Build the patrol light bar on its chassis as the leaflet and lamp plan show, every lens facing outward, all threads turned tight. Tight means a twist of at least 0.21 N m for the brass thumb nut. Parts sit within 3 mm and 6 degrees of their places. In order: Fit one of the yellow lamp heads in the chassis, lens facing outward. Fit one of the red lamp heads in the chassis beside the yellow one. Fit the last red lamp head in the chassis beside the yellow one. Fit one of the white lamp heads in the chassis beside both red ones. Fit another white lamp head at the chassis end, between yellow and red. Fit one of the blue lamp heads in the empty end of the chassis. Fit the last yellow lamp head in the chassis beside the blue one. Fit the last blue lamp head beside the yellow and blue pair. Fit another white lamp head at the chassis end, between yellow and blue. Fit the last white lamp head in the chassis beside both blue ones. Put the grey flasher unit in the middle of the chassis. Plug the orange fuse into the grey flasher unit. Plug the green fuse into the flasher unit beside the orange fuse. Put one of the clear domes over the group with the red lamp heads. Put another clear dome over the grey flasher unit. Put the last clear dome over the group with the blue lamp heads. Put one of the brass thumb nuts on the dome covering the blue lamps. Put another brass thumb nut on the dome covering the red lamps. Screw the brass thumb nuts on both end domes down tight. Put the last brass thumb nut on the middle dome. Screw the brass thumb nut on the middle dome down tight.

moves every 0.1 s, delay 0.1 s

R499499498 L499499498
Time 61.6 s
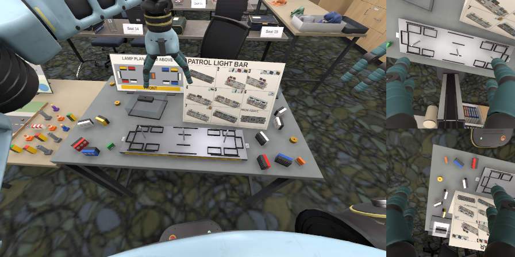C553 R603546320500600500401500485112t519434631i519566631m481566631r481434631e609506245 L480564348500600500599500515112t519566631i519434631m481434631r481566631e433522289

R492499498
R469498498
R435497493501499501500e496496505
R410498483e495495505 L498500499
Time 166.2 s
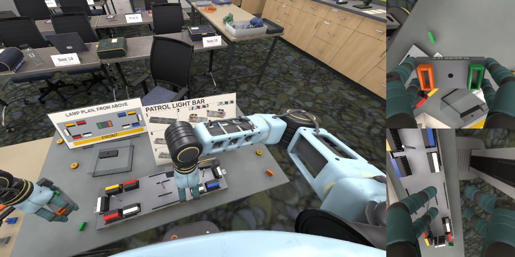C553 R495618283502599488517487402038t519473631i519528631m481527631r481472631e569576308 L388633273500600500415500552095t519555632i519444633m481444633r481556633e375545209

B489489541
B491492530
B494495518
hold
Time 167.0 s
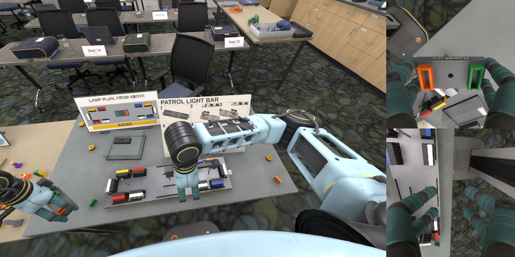C553 R495618283502599487517487402038t519473631i519528631m481527631r481472631e567576308 L388633273500600500415500552095t519555632i519444633m481444633r481556633e376545205

R509502499501505500500t500497500i500502501m500502501r500498500 L510498501500498500500
R518505502501512499500t500486500i500514501m500514501r500486500 L520499505500496500500
R534511507501524497500t500485500i500515500m500515500r500485500 L538499512500492500500
R549517510502534496500 L554499518500488500500
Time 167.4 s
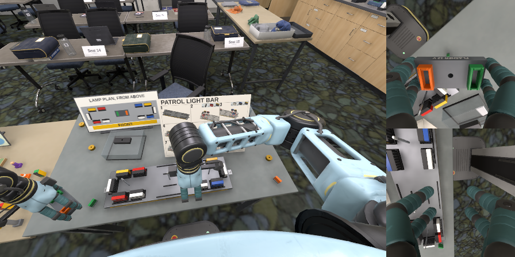C553 R498619283501599488509488401053t519465632i519534632m481534632r481466632e570577308 L391633274500600500413500550095t519555632i519444633m481444633r481556633e376545206

R563522513503545495500 L569499523500485500500
R572525514503551495500 L578499526500483500500
R577526514503555495500t500499500i500501500 L583499527500482500500
R579526514503556495500m500501500 L584499528501481500500
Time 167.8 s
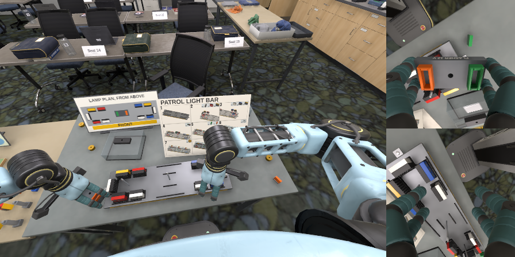C553 R518626288500600490459491409069t519458631i519543631m481542631r481457631e591577299 L413633282499600499406499534095t519555632i519444633m481444633r481556633e372552219

R579526515503557494500 L585499528501480500500e516537585
R579526515503557495500 L584500528501480499500e528535586
R579527516503557495500 L584500528501481499500e540531585
R580527515503557496500 L584501527500481499500
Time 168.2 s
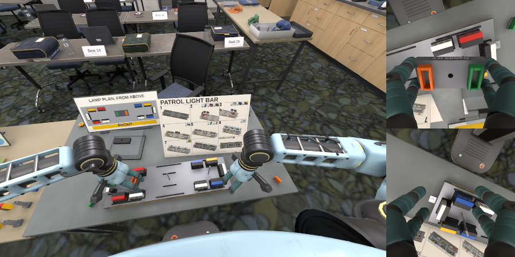C553 R544635293500600493412497453069t519457631i519543631m481543631r481457631e614569279 L440633292499600499401499512095t519555632i519444633m481444633r481556633e376565247

R580527515503557496500 L579503525501482499500
R579526515503557497500 L571505522501484499500
R579526515503557497500 L555506517501488499500
R577525515504556498500 L538506511501492499500
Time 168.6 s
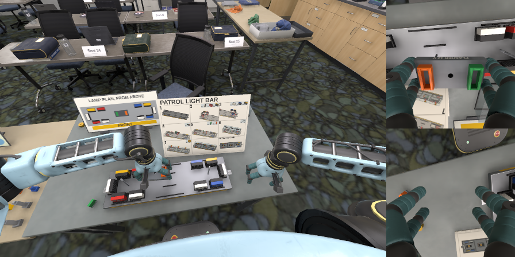C553 R570645299500600495402501518069t519457631i519543631m481543631r481457631e623556261 L465634300499600499400499492095t519555632i519444633m481444633r481556633e393574271

R573523514503553498500 L520505506501495499500e518511509
R565521512503547499500
R551516510503537499500 Lt500488502m500517502
R535511507502526499500
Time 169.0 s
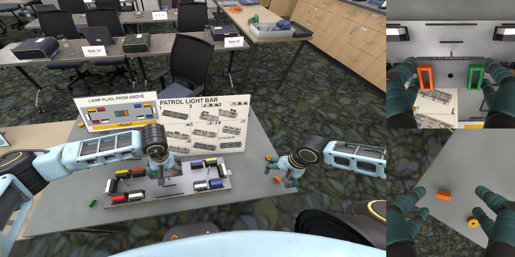C553 R593653304499600498428501570069t519457631i519543631m481543631r481457631e625549254 L473636303499600500401499487095t519555632i519444633m481444633r481556633e401579277

R520506503501515499500
hold
hold
hold
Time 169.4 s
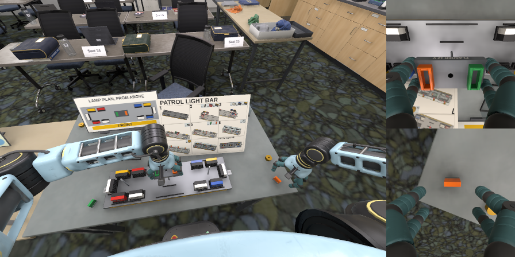C553 R600656305500600500442500582069t519457631i519543631m481543631r481457631e625549254 L473636303500600500401500487095t519555632i519444633m481444633r481556633e401579276

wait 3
R498499499 L498499499
R497499499 L497499499
hold
hold
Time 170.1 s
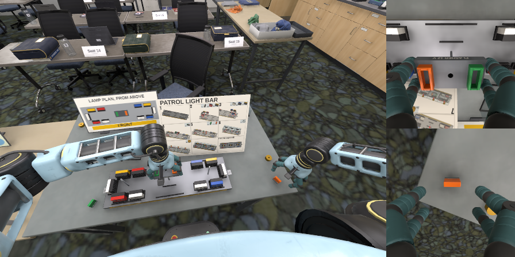C553 R600655305500600500442500582069t519457631i519543631m481543631r481457631e625549254 L472636303500600500401500487095t519555632i519444633m481444633r481556633e401579276

hold
R499499499
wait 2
L499501499
L498503499
L498506499
L498510498
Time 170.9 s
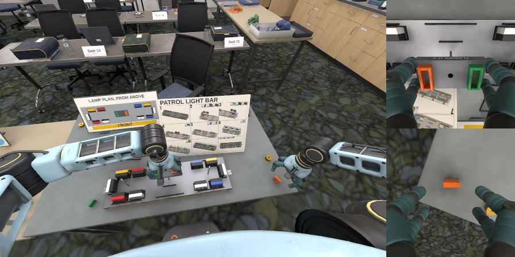C553 R600655305500600500442500582069t519457631i519543631m481543631r481457631e625549254 L472637303500600500401500487095t519555632i519444633m481444633r481556633e401579276

L499515498
L499520498
L499527499
L499533499
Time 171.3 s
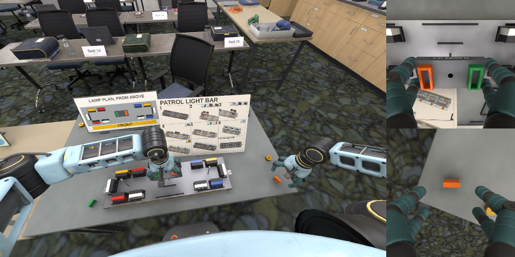C553 R600655305500600500442500582069t519457631i519543631m481543631r481457631e625549254 L472641303500600500401500487095t519555632i519444633m481444633r481556633e401581275

L499538499
L499538498
L499533498
L499525498
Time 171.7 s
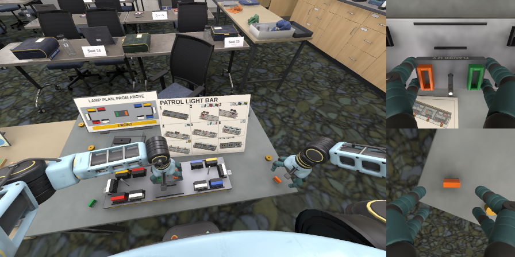C553 R600655305500600500442500582069t519457631i519543631m481543631r481457631e625549254 L472653303499600499401499487095t519555632i519444633m481444633r481556633e403585274

L499517499
L499511499500500500500
L500507499
hold
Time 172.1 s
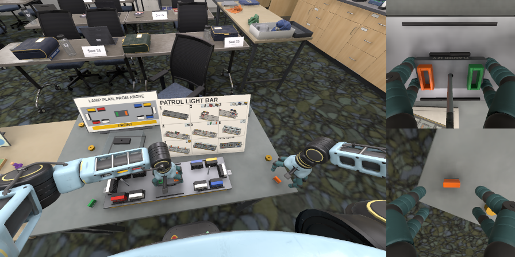C553 R600655305500600500442500582069t519457631i519543631m481543631r481457631e625549254 L472661303499600500401499487095t519555632i519444633m481444633r481556633e404588273

hold
L499500499
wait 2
R499503500t500510500i500489500m500489500r500510500
R499507500500501500500t500511500i500488500m500488500r500511500
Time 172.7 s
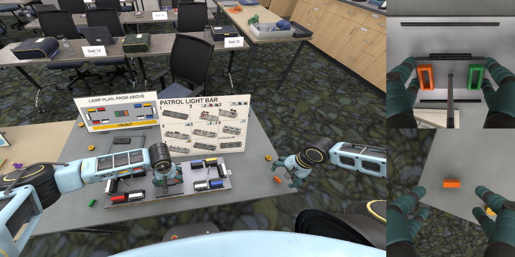C553 R600655305500600500442500582069t519457631i519543631m481543631r481457631e625549254 L472661303500600499401500487095t519555632i519444633m481444633r481556633e404588273

R499514501t500511500i500488500m500488500r500511500
R499518501t500512500i500488500m500488500r500512500
R499518500501501500500t500512500i500488500m500488500r500512500
R499514499t500513500i500488500m500488500r500513500
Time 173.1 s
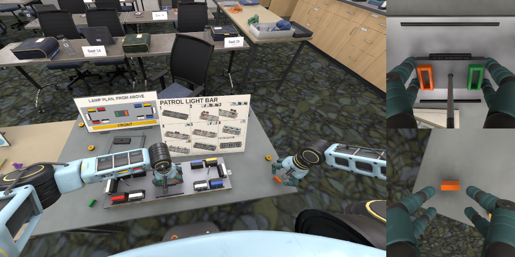C553 R600660306500600500443500582039t519473632i519528631m481528631r481471632e624552256 L472661303500600500401500487095t519555632i519444633m481444633r481556633e404588273

R499508499t500506500i500488500m500489500r500512500
Rt500503500i500498500m500494500r500507500
Rt500503499i500498499m500499499r500502499
Rt500508497i500492497m500495497r500506497
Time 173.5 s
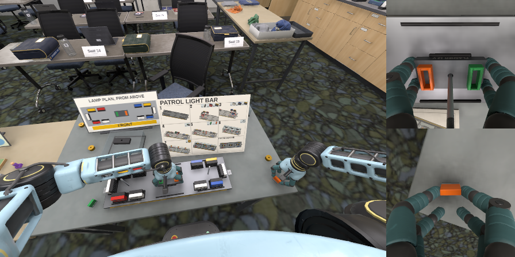C553 R600663306500600500443500582026t519479632i519521632m481517631r481483632e624554258 L472661303500600500401500487095t519555632i519444633m481444633r481556633e404588273

Rt500511496i500485495m500489495r500512495
Rt500513496i500481493m500485494r500515494
Rt500511496m500489496r500511495
Ri500481493r500505497
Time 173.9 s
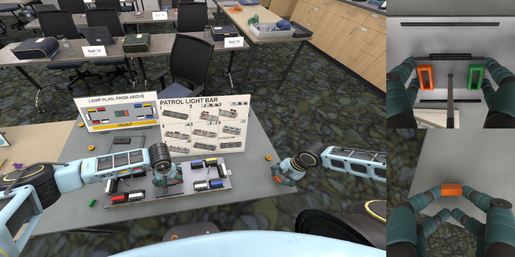C553 R600663306500600500443500582023t519482631i519521631m481507627r481494627e624554258 L472661303500600500401500487095t519555632i519444633m481444633r481556633e404588273

Rr500504498
Rm500496499
R496496499 Lt500494501i500509501m500508501r500491501
R491490499500501500500 Lt500501500i500501500m500501500r500501500
R480480499500502500500 Lt500502500i500498500m500498500r500502500
R465468498500504500500 Lt500504501i500496501m500496501r500504501
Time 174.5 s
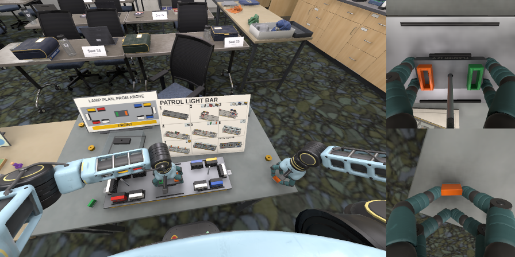C553 R599662306500600500444500583023t519482631i519521631m481506627r481494627e624553257 L472661303500600499401499487097t519556632i519443632m481443632r481556632e404588273

R450459498500506500500 L499495499500504499500t500507500i500495500m500494500r500505500
R438455498500507500500 L499486499500509498500t500507499i500494499m500493499r500506499
R430454498500508500500 L495472498499519497500
R425454497499509500500 L488457495499529495500
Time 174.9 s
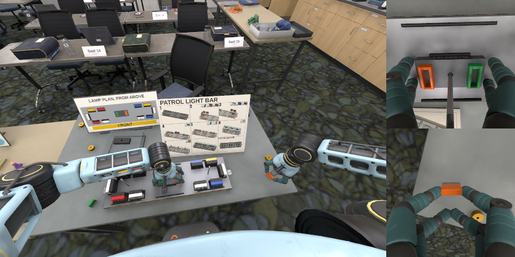C553 R585650306500600501449499586023t519482631i519521631m481506627r481494627e624552257 L472660303500600499400500490109t519563632i519438632m481437632r481562633e403587273

R423455498499509500500 L475448491499537494500r500502499
R422456498500509500500e483530544 L459446486499542493500
R421461497500509500500e474532554 L443449481500543492500e446457461
R420470497500509500500 L432454476500542492500e445455445
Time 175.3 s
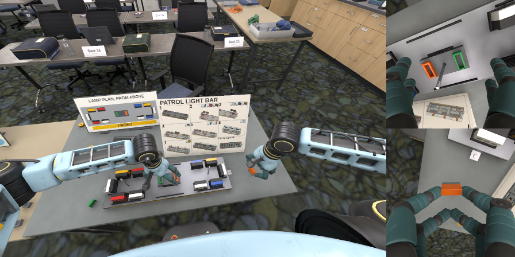C553 R560636306500600500458500591023t519482631i519521631m481506627r481494627e621559266 L465645301506600498404506527112t519565631i519435632m481435632r481565631e393578269

R418483497500509500500 L426461474501542492500
R417498497500509500500 L425472473502544491500
R415509497500510500500 L425488473503547490500
R415517497500510500500 L426507473505550489500
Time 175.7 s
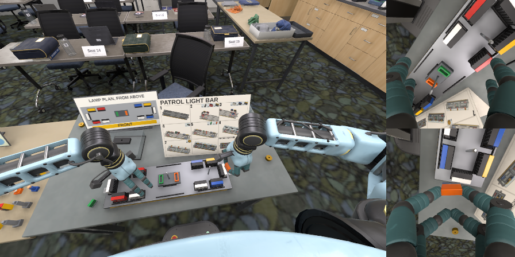C553 R534629305500600500468500595023t519482631i519521631m481506627r481494627e608571287 L443631293514599495429514570112t519565631i519435632m481435632r481565631e377564249

R414521497501510501500 L426524473507552488500
R415523497501509501500 L427537474509554487500
R422527497501509501500e425523516 L430544475510553487500
R433531497501508501500 L436546478511549488500
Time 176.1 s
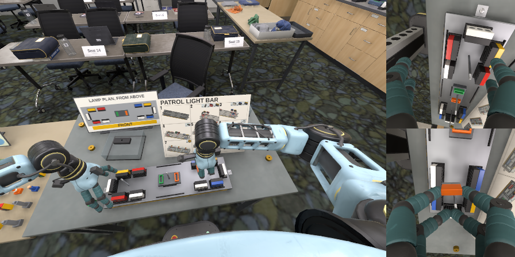C553 R506635305501600499479501598023t519482631i519521631m481506627r481494627e581583300 L419637285524597490482514597112t519565631i519435632m481435632r481565631e372556227

R451533498501506502500 L448541481510540490500
R470530498 L463532486508529493500
R485522499 L478521491505518497500
R495513499 L490511495503509499500
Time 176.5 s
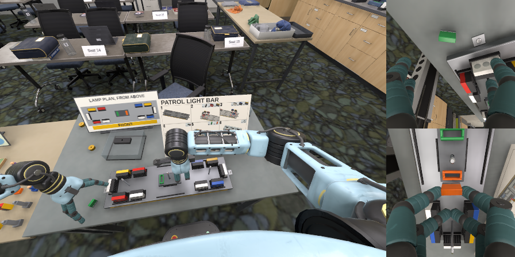C553 R488645305501600499486501599023t519482631i519521631m481506627r481494627e564589302 L401651278532594487531503595112t519565631i519435632m481435632r481565631e373556223

hold
hold
hold
hold
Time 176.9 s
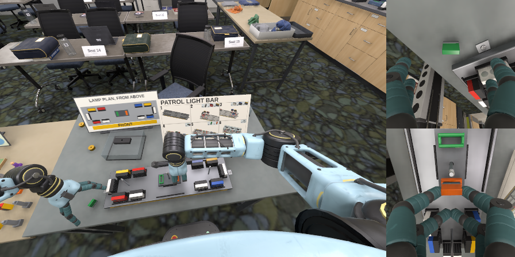C553 R485649304500600500486500599023t519482631i519521631m481506627r481494627e562590301 L398654277532594487539500592112t519565631i519435632m481435632r481565631e372556224

hold
hold
R503499499 L503499499
R504499500 L504499499
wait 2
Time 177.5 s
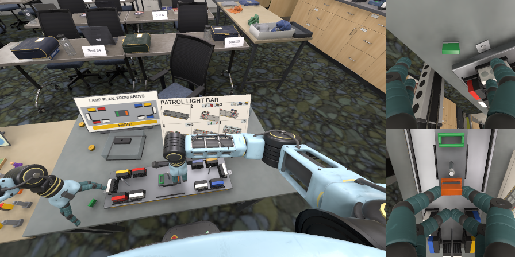C553 R486649305500600500486500599023t519482631i519521631m481506627r481494627e562590301 L398654277531594487539500592112t519565631i519435632m481435632r481565631e373556224

R501500499
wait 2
R502501499
R502503500
R503506500
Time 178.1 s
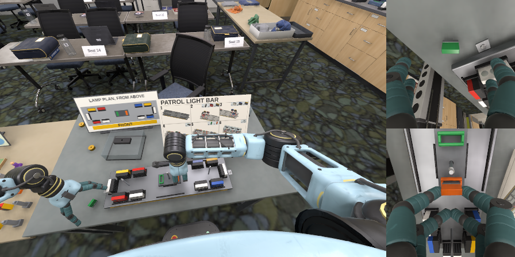C553 R486649305500600500486500599023t519482631i519521631m481506627r481494627e563590301 L399654277531594487539500592112t519565631i519435632m481435632r481565631e373556224

R503508500
R502510499
R502510499
R501509499
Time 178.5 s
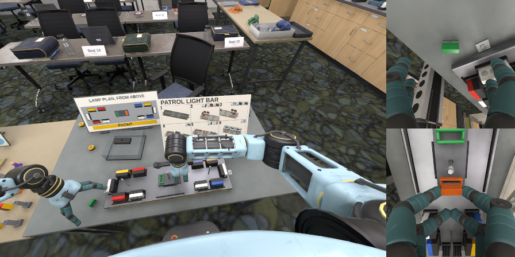C553 R487651305500600500486500599023t519482631i519521631m481506627r481494627e563591300 L398654277531594487539500592112t519565631i519435632m481435632r481565631e372556224

R501507499
R501505499
hold
hold
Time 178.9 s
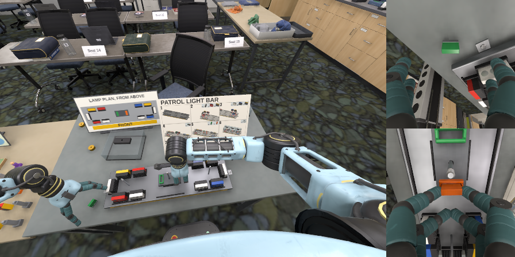C553 R487654305500600500486500599023t519482631i519521631m481506627r481494627e563592300 L398654277531594487539500592112t519565631i519435632m481435632r481565631e373556224

hold
Lt500488500i500511500m500511500r500488500
hold
Lt500489499i500510499m500510499r500489499
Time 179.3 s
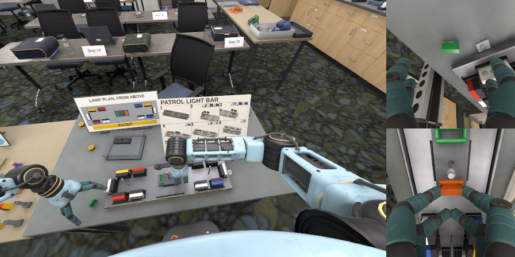C553 R487654305500600500486500599023t519481631i519521631m481506627r481494627e563592300 L398654277531594487539500592109t519562632i519437632m481437632r481563631e372556224

Lt500490499i500509499m500509499r500490499
Lt500488500i500510500m500510500r500489500
Rt500510497i500481492 Lt500487500i500511500m500511500r500488500
L501501499t500487500i500511500m500511500r500487500
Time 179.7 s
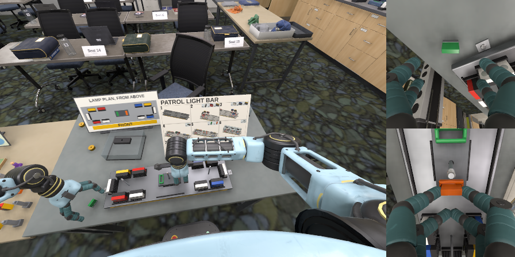C553 R487654305500600500486500599023t519481631i519521631m481506627r481494627e563592300 L398654277531594487539500592080t519546631i519451631m481450631r481549631e373556224

L501505499500499500500t500488500i500511500m500511500r500488500
L501512499t500493500i500511500m500511500r500488500
L501518500t500495500i500511500m500511500r500495500
L501519500t500496500i500505500m500505500r500495500
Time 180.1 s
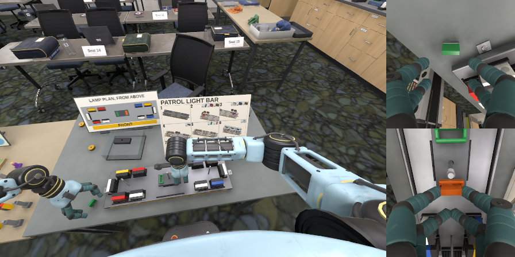C553 R487654305500600500486500599023t519481631i519521631m481506627r481494627e563592300 L398656277532594487538500593052t519532631i519463631m481463631r481535631e373557224

L501516500i500505500m500505500r500496500
Li500504499m500504499r500495499
L501504499t500493499i500511498m500511498r500489498
Lt500498499i500504499m500504499r500497499
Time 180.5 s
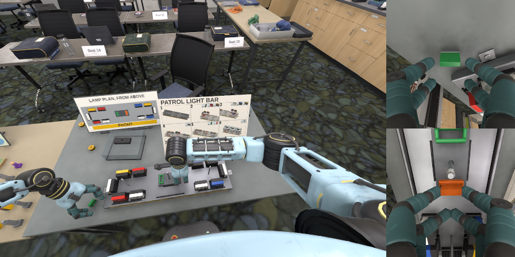C553 R487654305500600500486500599023t519481631i519521630m481506627r481494627e563592299 L398661277532594487538500593042t519528631i519470631m481470631r481529631e373560227

Lt500501500i500499500m500500501r500501500
Lm500497501r500504501
hold
Lt500489501i500511501m500512500r500490501
